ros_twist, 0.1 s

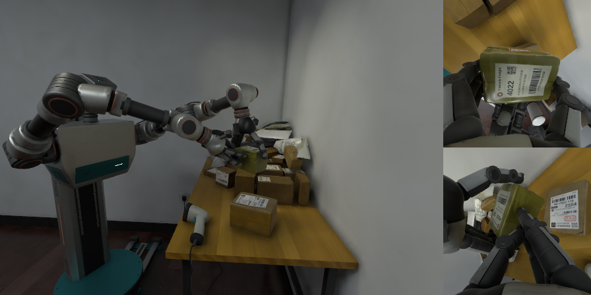R 748 140 275, 49 73 -48, 23 -64 -73, 0, tips 0 26 136, 23 8 156, 0 33 156, -23 9 156. L 773 179 267, 20 6 -98, 95 -26 18, 114, tips 0 71 145, 23 -60 147, 0 -61 147, -23 -62 147. Base. Camera 1091 -591 474, -48 85 -21, 87 50 2

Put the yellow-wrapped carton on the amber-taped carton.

right_twist: {linear: {x: 0.000, y: 0.000, z: 0.000}, angular: {x: 0.00, y: 0.00, z: 0.00}}
right_gripper: {position: 0.000}
right_thumb: {thumb_x: 0.000, thumb_y: 0.000, thumb_z: 0.000}
right_index: {index_x: 0.000, index_y: 0.047, index_z: 0.010}
right_middle: {middle_x: 0.000, middle_y: 0.000, middle_z: 0.000}
right_ring: {ring_x: 0.000, ring_y: 0.000, ring_z: 0.000}
left_twist: {linear: {x: 0.000, y: 0.000, z: 0.000}, angular: {x: 0.00, y: 0.00, z: 0.00}}
left_gripper: {position: 0.098}
left_thumb: {thumb_x: 0.000, thumb_y: 0.000, thumb_z: 0.000}
left_index: {index_x: 0.000, index_y: 0.000, index_z: 0.000}
left_middle: {middle_x: 0.000, middle_y: 0.000, middle_z: 0.000}
left_ring: {ring_x: 0.000, ring_y: 0.000, ring_z: 0.000}
cmd_vel: {linear: {x: 0.045, y: -0.109}, angular: {z: -0.13}}
